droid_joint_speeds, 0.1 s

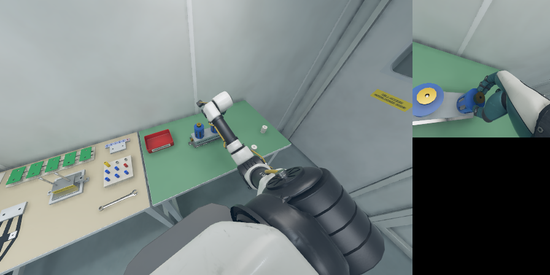R joints 21 25 93 4 -83 35, 521 -435 147, 1 1 -100, 80 -59 0, 33, tips 15 23 124, 23 70 125, 6 71 125, -10 41 66, -21 39 59. Torso joints 453. Base. Head -34 50. Camera 55 -48 701, 53 -36 -77, -56 -83 0

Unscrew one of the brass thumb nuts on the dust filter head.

[0.52, -0.51, -0.82, -1.32, -0.67, 1.69, 0.66, 0.000, 0.000, 0.000, 0.000, 0.000, 0.000, 0.000, 0.000, 0.000, 0.000, 0.000, 0.000, 0.000, 0.000, 0.000, 0.000, 0.000, 0.000, 0.00, 0.00, 0.00]
